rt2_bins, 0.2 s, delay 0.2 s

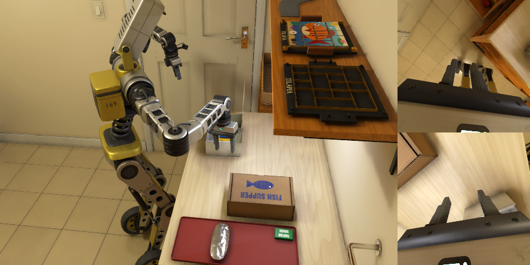R 323 -379 115, 4 -9 -99, -66 74 -10, 59. L 329 215 180, 18 0 -98, 1 -100 0, 30. Base. Camera -207 -1488 1060, 29 77 -57, 93 -37 -4

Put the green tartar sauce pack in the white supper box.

0 128 84 128 133 112 94 117 128 128 128 128 128 128 185 128 128 128
